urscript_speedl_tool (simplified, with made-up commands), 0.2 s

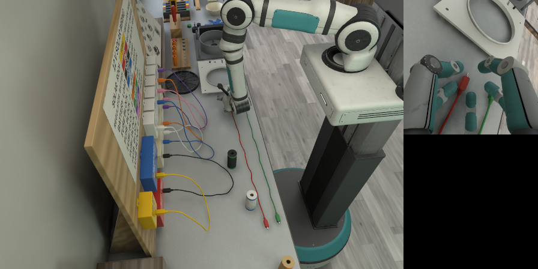R 87 1011 1080, -12 62 78, 97 24 -5, 46, tips 0 -31 146, 29 -9 147, 18 25 146, -18 25 147, -30 -9 147. Base. Camera 1059, -4 76 65, 100 5 0

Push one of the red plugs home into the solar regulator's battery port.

speedl(in_tool([-0.038, 0.021, 0.059, 0.00, 0.00, 0.00]), a=5)
rq_move(184)
set_thumb([0.000, 0.005, 0.005])
set_index([-0.011, 0.005, 0.000])
set_middle([-0.007, -0.008, 0.004])
set_ring([0.005, -0.011, 0.000])
set_little([0.010, 0.007, -0.002])
set_base([0.000, 0.000, 0.00])
